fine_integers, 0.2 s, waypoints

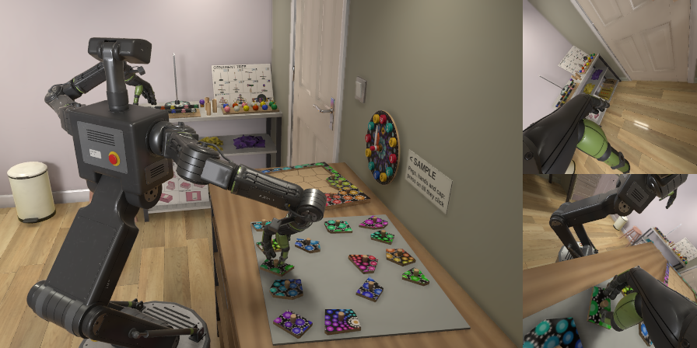R -67 -618 44, -1 1 -100, 34 94 0, 25, tips 15 27 124, 24 67 126, 6 67 126, -10 40 66, -21 39 59. L 410 269 235, 0 0 -100, -100 0 0, 96, tips 15 12 123, 21 -106 124, 4 -106 125, -13 -107 122, -28 -104 102. Base. Camera -999 -1102 748, 80 45 -40, 49 -87 0
-6656,-61815,4390,-5489,-30868,-74,2509,1505,2659,12439,2364,6679,12563,615,6656,12552,-981,4017,6588,-2131,3942,5928,41039,26888,23524,22206,-22211,-2,9600,1507,1201,12308,2109,-10565,12424,399,-10619,12530,-1252,-10691,12154,-2812,-10436,10222,0,0,0

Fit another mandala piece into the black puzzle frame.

-6614,-61862,3261,-5489,-30876,-49,2616,1512,2704,12438,2400,6715,12561,617,6697,12554,-984,3997,6566,-2110,3933,5931,41057,26883,23518,22191,-22200,-7,9600,1507,1201,12308,2109,-10565,12424,399,-10619,12530,-1252,-10691,12154,-2812,-10436,10222,5,2,0
